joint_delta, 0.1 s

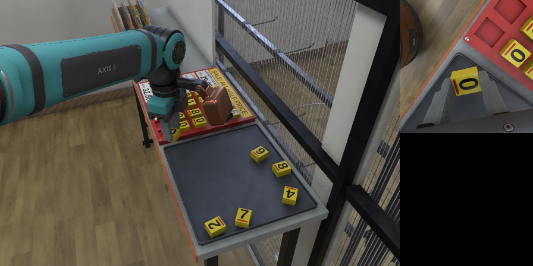R joints -61 2 105 0 73 83, 352 534 68, 0 0 -100, 36 93 0, 33. Camera 449 -105 606, -3 76 -65, 100 1 -4

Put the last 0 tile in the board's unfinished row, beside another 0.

R481516482500503709467
